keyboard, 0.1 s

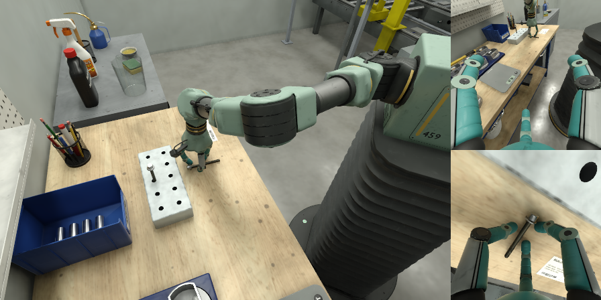R -94 657 554, -5 100 -2, -35 0 94, 33, tips 0 -25 146, 22 13 146, -21 12 146. L 439 437 74, -75 35 56, 45 -34 82, 142, tips 0 82 147, 71 -41 147, -71 -41 147. Camera 672, 0 73 68, 100 0 0

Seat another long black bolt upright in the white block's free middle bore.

R> x7
